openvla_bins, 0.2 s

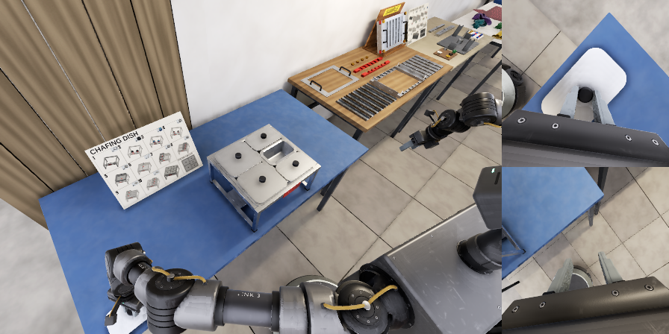R 676 -85 1004, -15 36 92, 96 -16 22, 48. L -408 489 798, -17 81 56, -94 -31 16, 27. Base. Camera 987, 7 -62 -78

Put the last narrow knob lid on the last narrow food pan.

128 128 128 128 128 128 111 128 128 128 128 128 128 31 128 128 128
